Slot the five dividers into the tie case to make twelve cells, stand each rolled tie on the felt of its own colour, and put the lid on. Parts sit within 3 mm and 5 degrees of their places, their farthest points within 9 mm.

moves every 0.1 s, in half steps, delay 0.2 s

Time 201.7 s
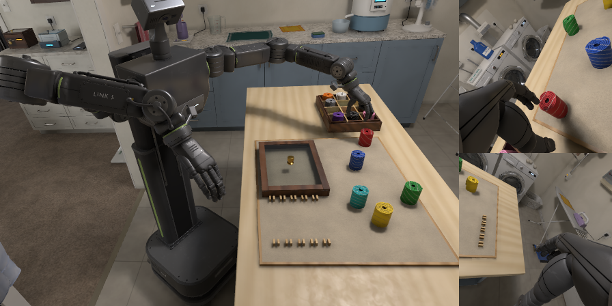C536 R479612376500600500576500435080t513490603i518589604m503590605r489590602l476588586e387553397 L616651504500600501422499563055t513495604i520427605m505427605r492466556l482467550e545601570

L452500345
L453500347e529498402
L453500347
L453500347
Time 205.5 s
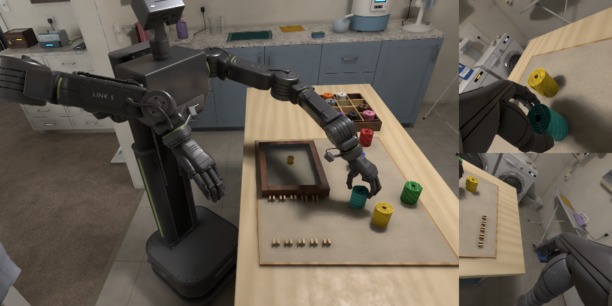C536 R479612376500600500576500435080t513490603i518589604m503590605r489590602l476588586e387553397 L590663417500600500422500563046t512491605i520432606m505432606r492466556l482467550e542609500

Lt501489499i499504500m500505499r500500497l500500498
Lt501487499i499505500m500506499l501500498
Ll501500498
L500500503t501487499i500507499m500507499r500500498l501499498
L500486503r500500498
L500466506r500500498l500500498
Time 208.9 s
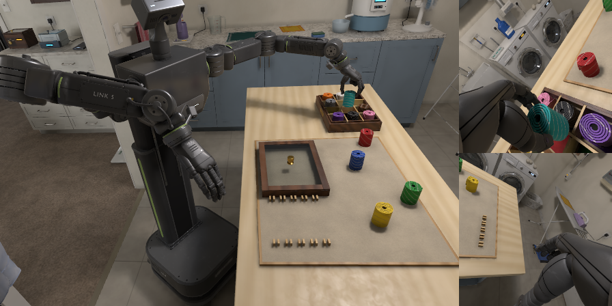C536 R479612376500600500576500435080t513490603i518589604m503590605r489590602l476588586e387553397 L621642548500600500411500545044t513489604i520433605m506433605r492465547l482465543e533597588

L519524597501494499500
L512528563501494499500
L506522536
hold
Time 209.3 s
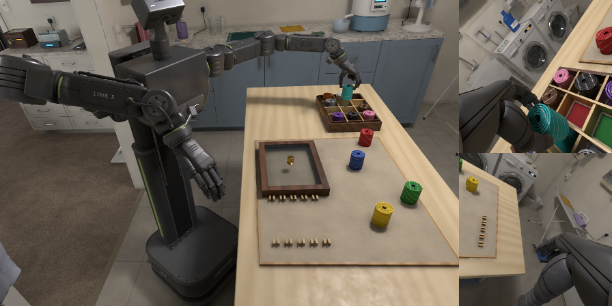C536 R479612376500600500576500435080t513490603i518589604m503590605r489590602l476588586e387553397 L625644566500600499410500543044t513489604i520433605m506433605r492465547l482465543e532597589

L500506506
hold
hold
hold
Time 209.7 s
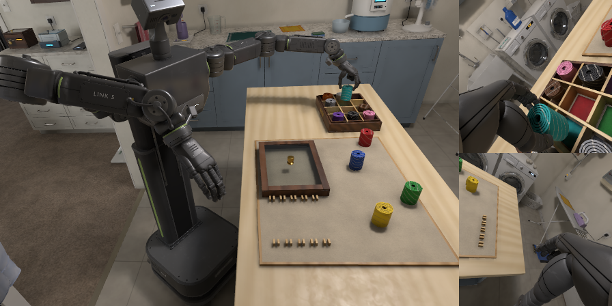C536 R479612376500600500576500435080t513490603i518589604m503590605r489590602l476588586e387553397 L626647569500600500409500541044t513489604i520433605m506433605r492465547l482465543e532598589

hold
hold
L496500498t499487499r499499500
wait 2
L497500500
hold
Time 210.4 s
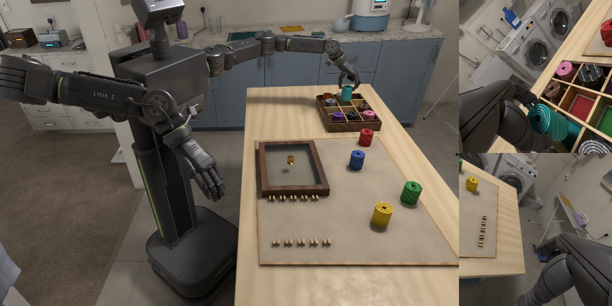C536 R479612376500600500576500435080t513490603i518589604m503590605r489590602l476588586e387553397 L626647569500600500409500541044t512489605i520433605m506433605r491464547l482465543e532598589

Lt502487499
hold
L497502500
L497514500
L497530500
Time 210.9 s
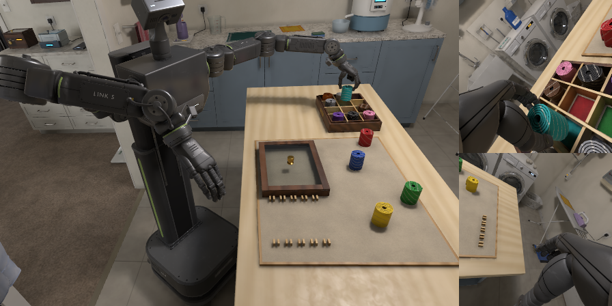C536 R479612376500600500576500435080t513490603i518589604m503590605r489590602l476588586e387553397 L626647569500600500409500541044t512489605i520433605m506433605r491464547l482465543e532598589

L499552501
L499568501
L499572501
L497566500
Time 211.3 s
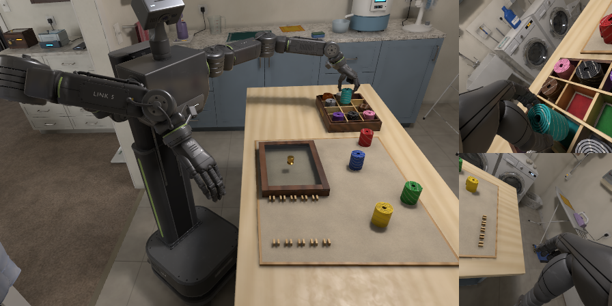C536 R479612376500600500576500435080t513490603i518589604m503590605r489590602l476588586e387553397 L626653569500600500409500541044t513489605i520433605m506433605r491464547l482465543e533599588

L499552501
L497538500t501490499i499504500m500505499
L497524500t500497500i500501500m500502500
L497516500t500501500i500499500m500499500
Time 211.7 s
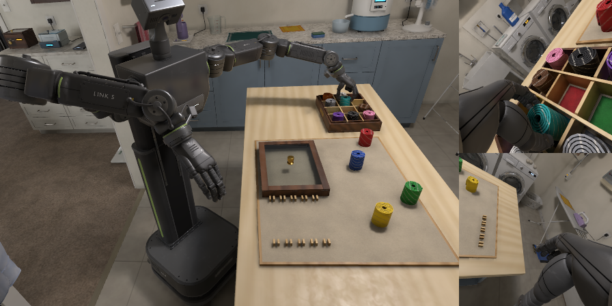C536 R479612376500600500576500435080t513490603i518589604m503590605r489590602l476588586e387553397 L626661569500600500409500541044t513489605i520433605m506433605r491464547l482465543e534601586

Lt500501500i500499500m500499500
Lt500502500i500498500m500498500
Lt500502500i500498500m500497500
Lt500504500i500496500m500496500
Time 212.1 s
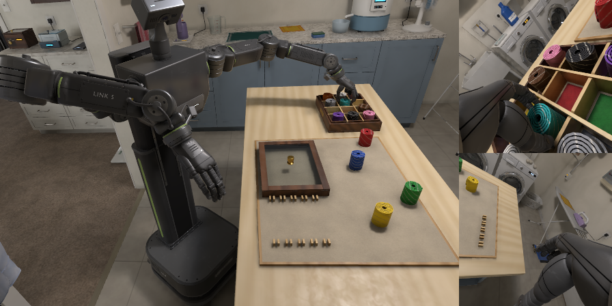C536 R479612376500600500576500435080t513490603i518589604m503590605r489590602l476588586e387553397 L626663569500600500409500542048t513491605i520431605m506431606r491464547l482465543e534601586

L499500501t500503500i500497500r500501502l500501502
Lr500502503
L499496501r500501505l501502504
L499484499t500500499r500501504l500501502
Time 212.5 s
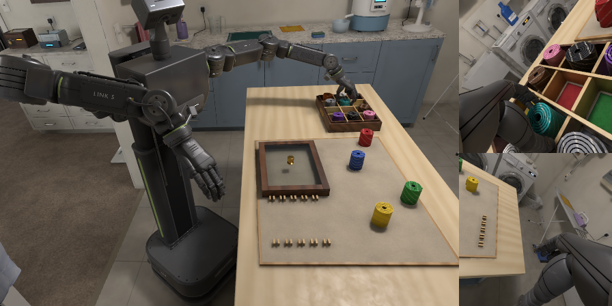C536 R479612376500600500576500435080t513490603i518589604m503590605r489590602l476588586e388553397 L626663569500600500409500541055t513494605i520427605m506427606r491465549l481465544e534601586

L500470494500498500500r500500503
L506450478500494500500l500500501
L514436457500490500500r500500502
L527438423500482500500
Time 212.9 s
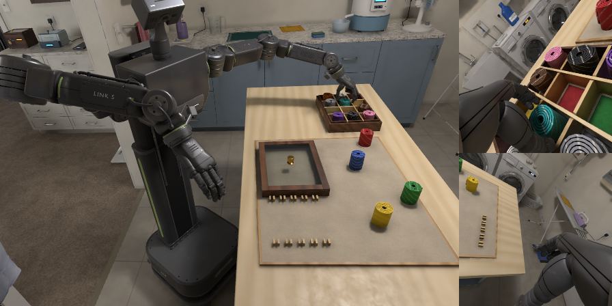C536 R479612376500600500576500435080t513490603i518589604m503590605r489590602l476588586e388553397 L626660568500600500409500541055t513494604i520427605m506427606r491466553l481466547e534600587

L536450395500474500500i500499500m500499500r500500502l501500501
L544468374500470500500l500500501
L549482365501470499500t500501501l500500501
L550494360500470497500l500500501
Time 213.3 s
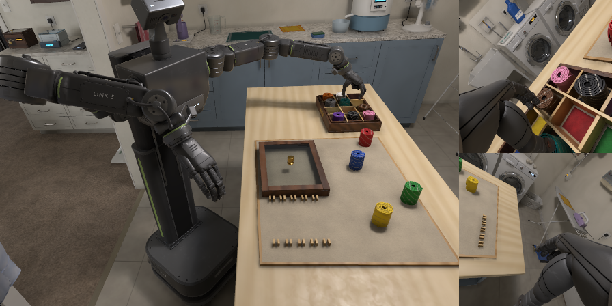C536 R479612376500600500576500435080t513490603i518589604m503590605r489590602l476588586e387553397 L631652555499600500405499531055t513494604i520427605m506426605r491466555l482467548e538600581

L549502362500472497500t500501500
L544510371500472497500
L538516388501474499500i499499500m500499500l501500501e540508387
L527524418501474499500e530506406
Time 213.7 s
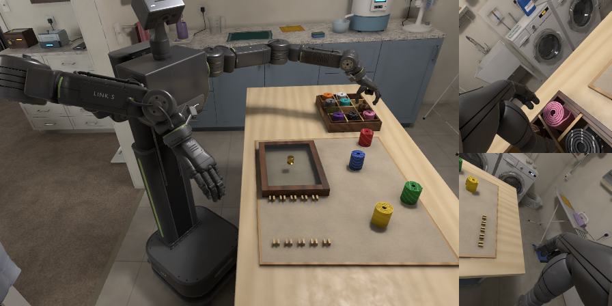C536 R479612376500600500576500435080t513490603i518589604m503590605r489590602l476588586e387553397 L639651534499600500401500516057t513495604i520426605m506426605r491466555l482467549e546602566

L518528445500478500500i500499500e517504430
L510522472499484499500l500501501
hold
hold
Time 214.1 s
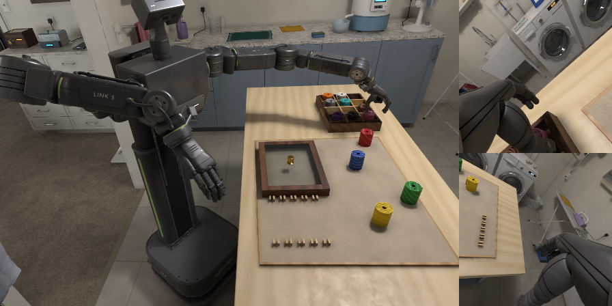C536 R479612376500600500576500435080t513490603i518589604m503590605r489590602l476588586e387553397 L643655524499600500400499504058t513496604i520426605m506425605r491466555l482467550e550603554

hold
hold
B500500499
B503498491
B507495477
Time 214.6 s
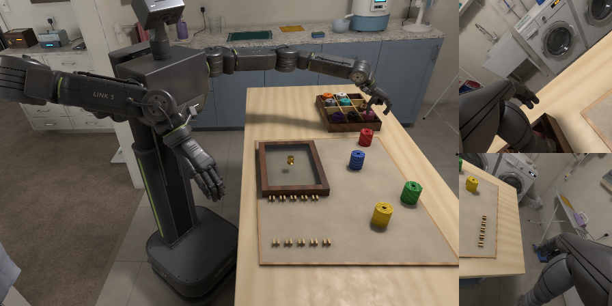C536 R479612376500600500576500434080t513490603i518589604m503590605r489590602l476588586e387553397 L643656523500600500400500502058t513496604i520425605m506425605r491466555l482468550e551603553

B512491459
B515487445
B518484434
B520483429
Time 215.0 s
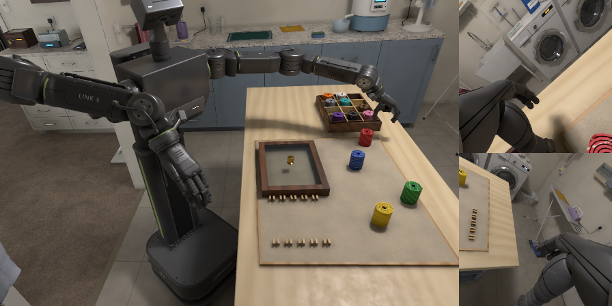C536 R467612367500600500569500427080t513490603i518589604m503590605r489590602l476588586e377553396 L644656496500600499401500512058t513496604i520425605m506425605r491466555l482468550e555603535

B520483428
B518484432
B516486441
B513490454
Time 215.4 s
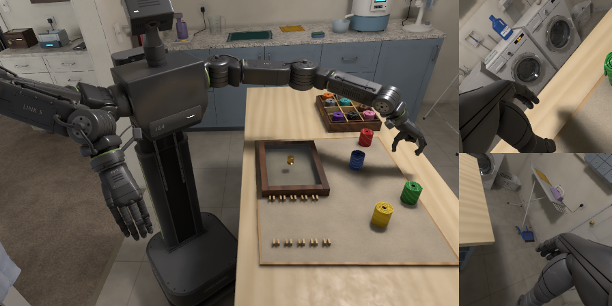C536 R439612351500600500553500415080t513490603i518589604m503590605r489590602l476588586e357553398 L639656442500600500405500532058t513496604i520425605m506425605r491466555l482468550e559603498

B508494471
B503497487
L501502507
hold
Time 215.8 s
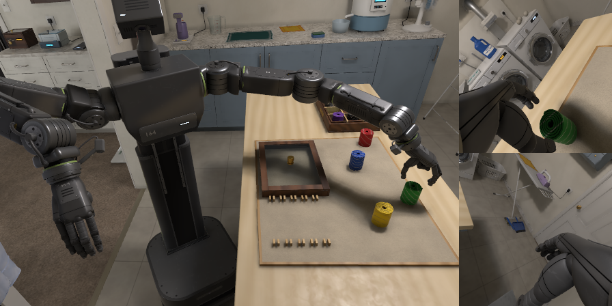C536 R424613346500600500544500410080t513490603i518589604m503590605r489590602l476588586e347553401 L632655418500600500409500541058t513496604i520425605m506425605r491466555l482468550e558603481

hold
hold
hold
hold
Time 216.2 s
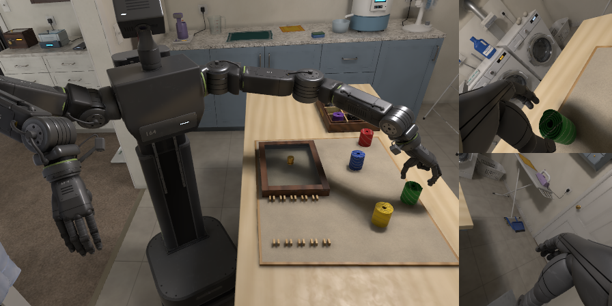C536 R424612346500600500544500410080t513490603i518589604m503590605r489590602l476588586e348553401 L632656419500600500409500541058t513496604i520425605m506425605r491466555l482468550e558603482

L497502503
L496512501
L493522501
L494532503
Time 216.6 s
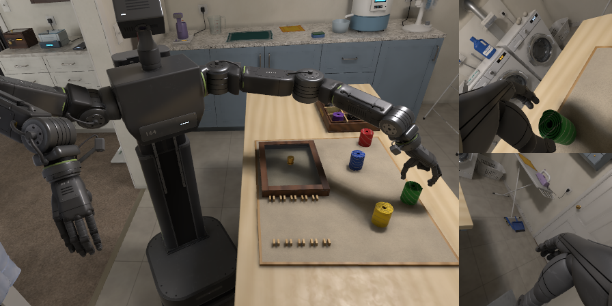C536 R424612346500600500544500410080t513490603i518589604m503590605r489590602l476588586e348553401 L632656419500600500409500541058t513496604i520425605m506425605r491466555l482468550e558603482

L494536503t500496500i500503500m500503500
L497534503t500494500i500505500m500505500
L499530501t500494500i500505500
Lt500495500i500505500m500505500
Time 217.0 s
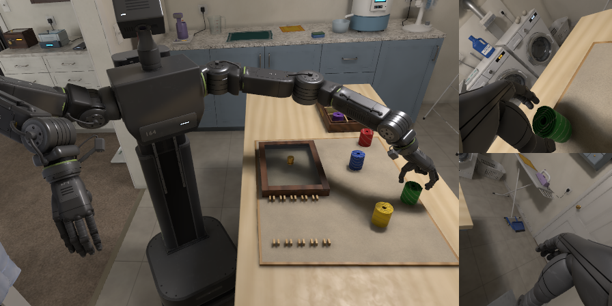C536 R424612346500600500544500410080t513490603i518589604m503590605r489590602l476588586e348553401 L631661419500600500409500540052t513493604i520428605m506428605r491466555l482468550e558605482

Lt500495500i500505500m500505500
Lt500501500i500501500m500505500
Lt500497500i500501500m500501499
Lt501492500i499503500m500503499r500500499l500499498
Lt501487499i499506500m500505499r500500497l501500498
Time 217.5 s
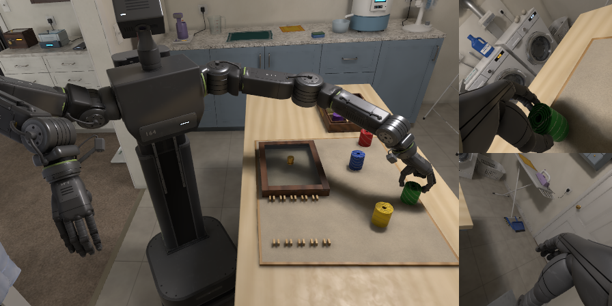C536 R424612346500600500544500410080t513490603i518589604m503590605r489590602l476588586e348553401 L631663419500600500409500541046t513491604i520431605m506432606r491466555l482468550e558606481

hold
Lt501487498i500507499m499507499l501500498
L499500501r500500498
L499488501r500500498l501500498
L499468501m500506499r500500498l500500498
L498438507
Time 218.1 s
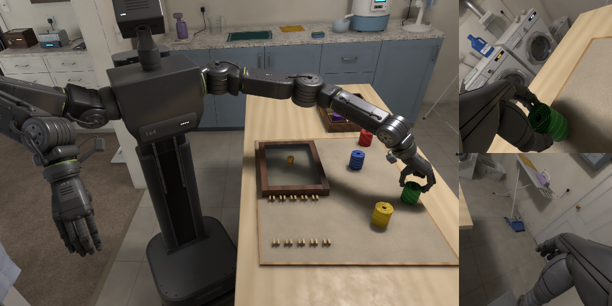C536 R424612346500600500544500410080t513490603i518589604m503590605r489590602l476588586e348553401 L631663419500600500409500541044t513489604i520432605m505432605r491466552l482467547e558606481

L495412515r500500498l500500498
L493396539
L491390563500498500500
L488406596500496500500r500499498l500499499
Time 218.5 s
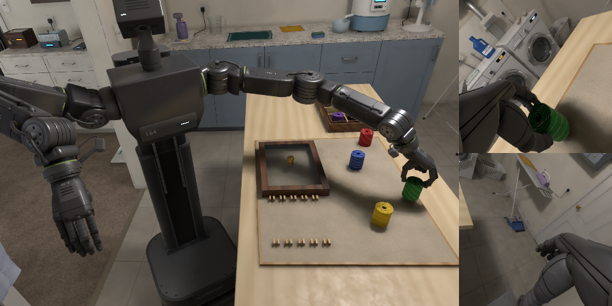C536 R424612346500600500544500410080t513490603i518589604m503590605r489590602l476588586e348553401 L631654420500600500409500541044t513489604i520432605m505432605r492466550l482467545e559602486

L484430621500494500500
L481460641500494500500
L480480649500494500500
L479494653500494503500r500499499l500499499
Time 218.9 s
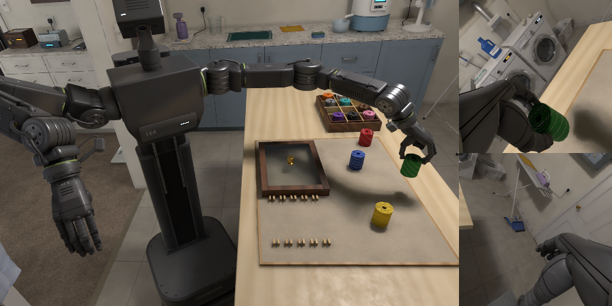C536 R424612346500600500544500410080t513490603i518589604m503590605r489590602l476588586e348553401 L630640433500600500408500539044t513489604i520432605m505432605r492465548l482466544e559598503

L479498653500494503500
L477500655500494503500
L479500656501494501500e449496618
Re499506501 L479502656500494500500e442500611
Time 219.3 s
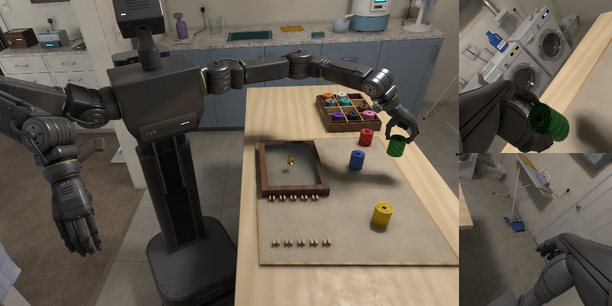C536 R424612346500600500544500410080t513490603i518589604m503590605r489590602l476588586e348553401 L627639455500600500407500536044t513489604i520432605m505432605r492464547l482465543e555597523

L480502655500494500500e439500605
L479504653500494500500e437500597
L479506651501494501500e436502587
L481514638501494501500
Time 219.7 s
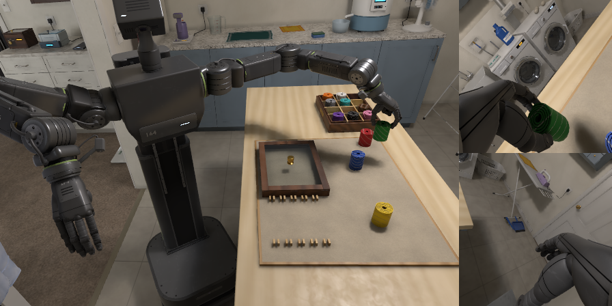C536 R424612346500600500544500410080t513490603i518589604m503590605r489590602l476588586e348554401 L624639479501600499406501533044t513489604i520432605m505432605r492464547l482465543e546596540

L483520620
L487526589500494500500
L491528558
L495524532
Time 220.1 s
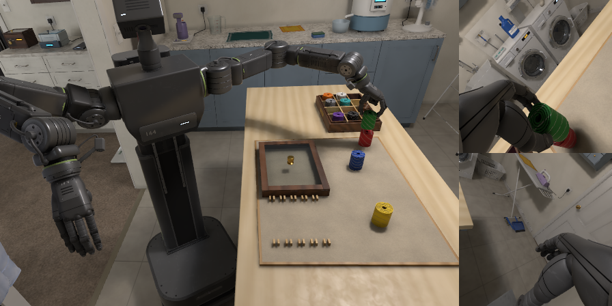C536 R424612346500600500544500410080t513490603i518589604m503590605r489590602l476588586e348554401 L622641499500600500405500530044t513489604i520432605m505432605r492464547l482465543e537597550

hold
hold
hold
hold
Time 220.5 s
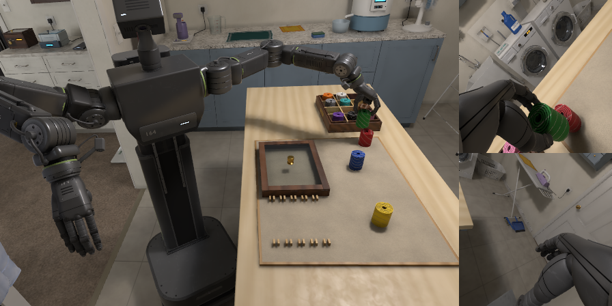C536 R424612346500600500544500410080t513490603i518589604m503590605r489590602l476588586e348554401 L621644504500600500404500529044t513489604i520432605m505432605r492464547l482465543e536597552

B500500501
B500500510
B499499527
B498498546
B498498559
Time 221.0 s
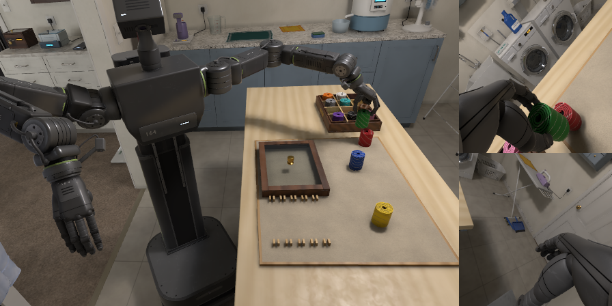C536 R427612346500600500546500411080t513490603i518589604m503590605r489590602l476588586e350554398 L621644508500600500404500527044t513489604i520432605m505432605r492464547l482465543e533597555

B498498563
B498498559
L499500499 B498498547
B499499530
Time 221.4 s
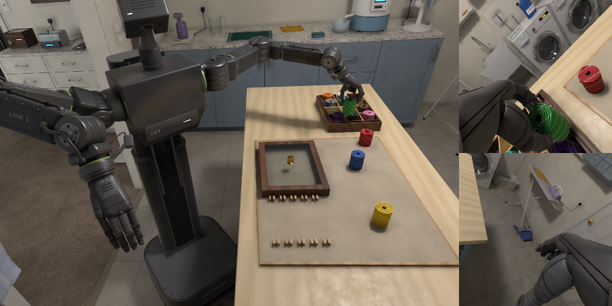C536 R449612348500600500560500420080t513490603i518589604m503590605r489590602l476588586e365553387 L614644539500600500401500511044t513489604i520432605m505432605r492464547l482465543e519597572

hold
hold
hold
hold
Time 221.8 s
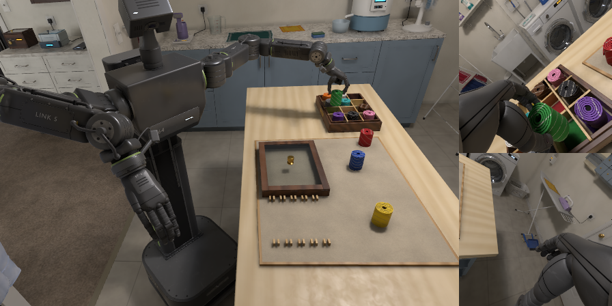C536 R458612350500600500566500424080t513490603i518589604m503590605r489590602l476588586e370553384 L609644553500600500400500504044t513489604i520432605m505432605r492464547l482465543e514597577

hold
L497516503t500488499i498507500m501506499r500499500
L496534504
L497560506
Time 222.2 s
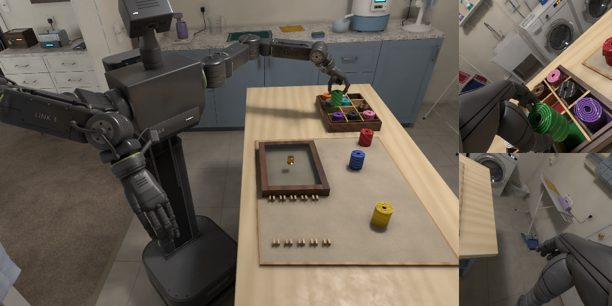C536 R458612350500600500565500424080t513490603i518589604m503590605r489590602l476588586e370553384 L609644553500600500400500504044t513489604i520432605m505432605r492464547l482465543e515597577

L497576506
L498584504
L497580503
L499564501
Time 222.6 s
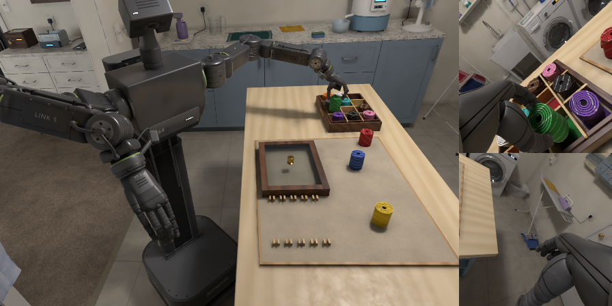C536 R458612350500600500565500424080t513490603i518589604m503590605r489590602l476588586e370554384 L609654553500600500400500504044t512489604i519432606m506433605r492464547l482465543e515597577

L497548500t500490499i500505499m500504499
L497530500t500497500i500502500m500501500
Lt500501500i500499500m500499500
L499508501t500501500i500499500m500499500
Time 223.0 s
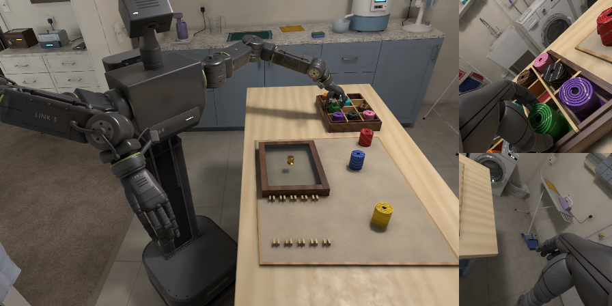C536 R458612350500600500565500424080t513490603i518589604m503590605r489590602l476588586e370554384 L609662553500600500400500504045t512489604i520432605m506432605r492464547l482465543e517598576

L500504500t500502500i500498500m500498500
Lt500502500i500497500m500498500
Lt500504500i499496500m500497500
Li500498500m500497500r500500501l500500501
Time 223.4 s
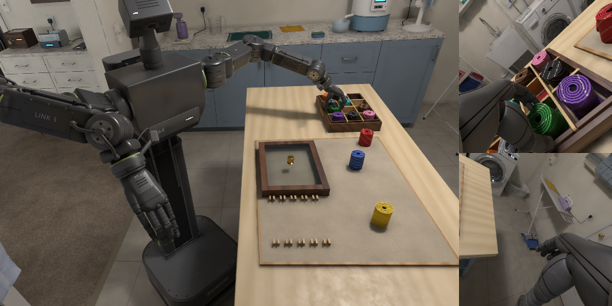C536 R458612350500600500565500424080t513490603i518589604m503590605r489590602l476588586e370553384 L609663553500600500400500504048t512491605i520430606m506430605r492464547l482465543e517598576

Lt500502500r500502505l501502502
L497498500t501500500r500501503l501502505
L499486499m499500500r500502505l500501503
L497468494r500501504l500500502
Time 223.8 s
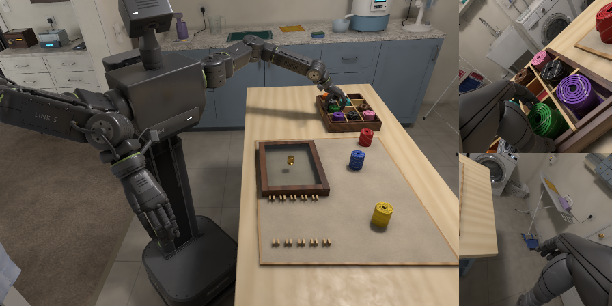C536 R458612350500600500565500424080t513490603i518589604m503590605r489590602l476588586e370553384 L609663553500600500400500504054t512494605i520428606m506427605r492465551l482467545e517598576

L497448476500502500500r500501504l500500501e493500504
L495436450500504500500r500500502l500500501e497500503
L493440413500508500500r500500501l500500501
L493452384500512500500l500500501
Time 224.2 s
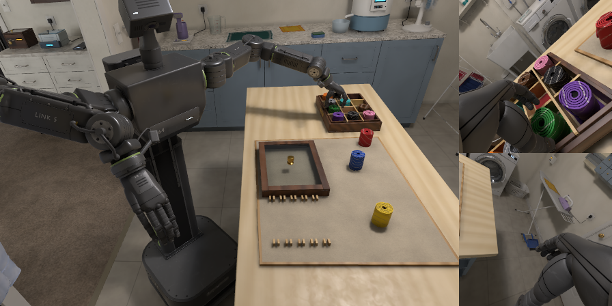C536 R458612350500600500565500424080t513490603i518589604m503590605r489590602l476588586e370553384 L609658552500600500400500504054t513494605i520428606m505427605r492466555l482467547e516598576

L491470361500514500500l501500502
L491484350500514500500i500499500m500499500
L489494347500514500500
L490498345500514500500l500500501
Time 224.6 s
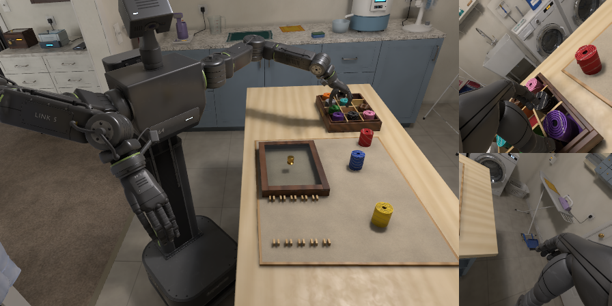C536 R458612350500600500565500424080t513490603i518589604m503590605r489590602l476588586e370554384 L608651532500600500401500511054t513494605i520428606m505427605r492466555l482467549e521597573

L489502344500514500500
L489502344500514500500t500501500
L489502344499514499500
L489500347497516500500
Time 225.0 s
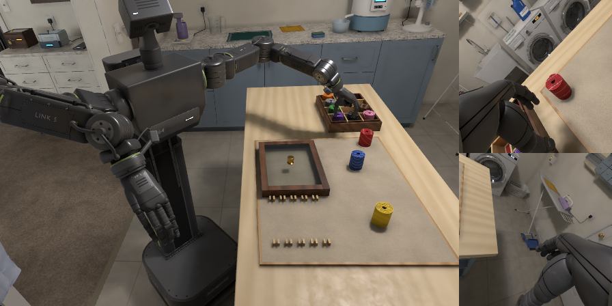C536 R458612350500600500565500424080t513490603i518589604m503590605r489590602l476588586e370554384 L607651512500600501401500517055t513494605i520427606m505427605r492466555l482467550e528597568

L490500345497516500500
L490500345499514501500
L489500344500514500500
Re501500499 L487502345500514500500e559500396
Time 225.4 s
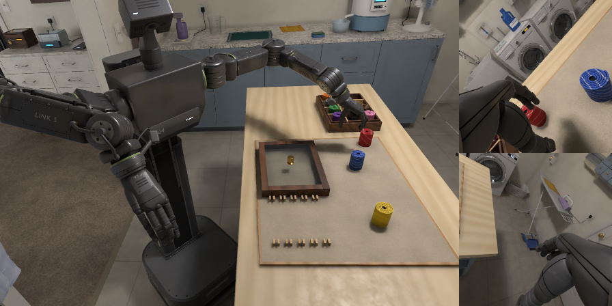C536 R458612350500600500565500424080t513490603i518589604m503590605r489590602l476588586e370554384 L605651488500600500403500525056t513495605i520427606m505427605r492466555l482467550e538598557

L487502345500514500500
L489500347499514499500i500499500
L489500347499514499500
L489498347499514499500
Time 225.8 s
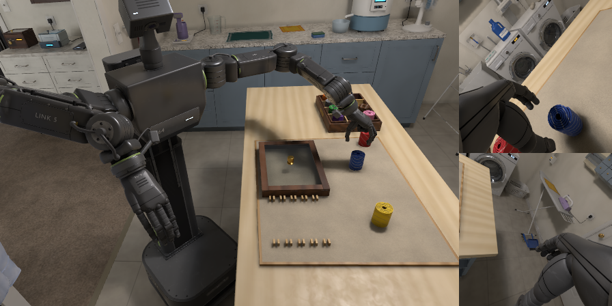C536 R458612350500600500565500424080t513490603i518589604m503590605r489590602l476588586e370554384 L604651462500600500405500532056t513495605i520427606m505427605r492466555l482467550e549598538

L490500345499516499500
L490500345499516499500t500501500m500499500e519502365
L489500344499514499500e509502360
L487500345500514500500e500500356
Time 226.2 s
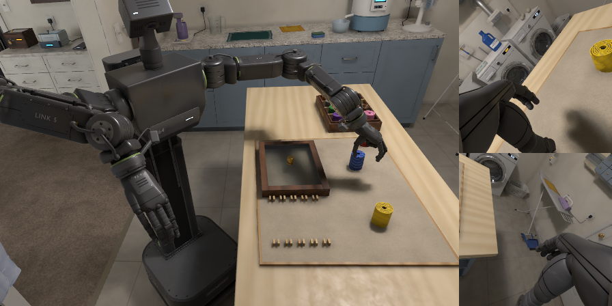C536 R458612350500600500565500424080t513490603i518589604m503590605r489590602l476588586e370554384 L603651438500600500408500540056t513495605i520426606m505426605r492466555l482467550e554599518

L487502345499512499500e488502355
L489504350499512499500
L491510361499512499500
L492516379499512499500
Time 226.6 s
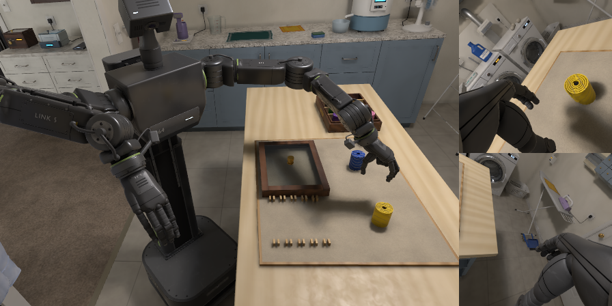C536 R458612350500600500565500424080t513490603i518589604m503590605r489590602l476588586e370553384 L601651418499600500411499545057t513496605i520426606m505426605r492466555l482467550e554599502

L493524411499512499500
L495528442499510499500
L498524472
hold
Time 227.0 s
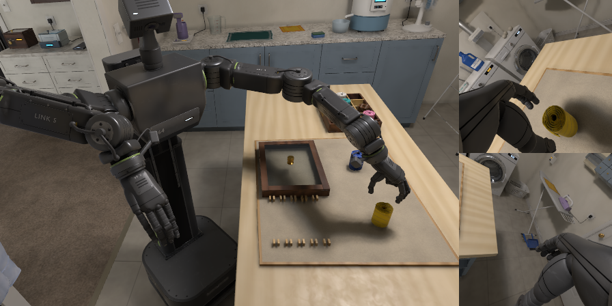C536 R458612350500600500565500424080t513490603i518589604m503590605r489590602l476588586e370554384 L600653400499600500414499551057t513496605i520426606m505426605r492466555l482467550e549601482

hold
L499504501
hold
hold
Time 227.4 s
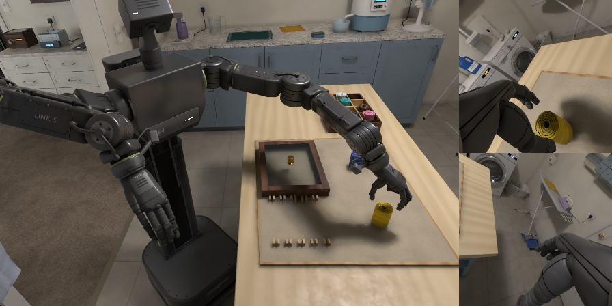C536 R458612350500600500565500424080t513490603i518589604m503590605r489590602l476588586e370554384 L600655397500600500415500552057t513496605i520426606m505426605r492466555l482467550e547603477

hold
hold
L501500504
hold
L501502504
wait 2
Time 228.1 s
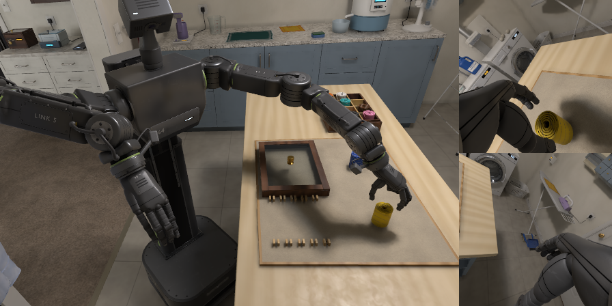C536 R458612350500600500565500424080t513490603i518589604m503590605r489590602l476588586e370554384 L600656397500600500415500552057t513496605i520426606m505426605r492466555l482467550e547603477

L500512506
L501522507
L501532507
L501536504t500497500i500502500m500503500
L500534503t500495500i500504500m500505500
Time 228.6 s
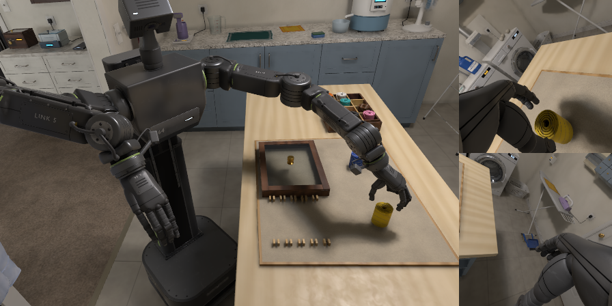C536 R458612350500600500565500424080t513490603i518589604m503590605r489590602l476588586e370554384 L600657398500600500415500552057t513496605i520426606m505426605r492466555l482467550e547605478

L500530503m500505500
L499520501t500496500i500504500m500505500
L499512501t500496500i500504500m500505500
Lt500496500i500504500m500505500
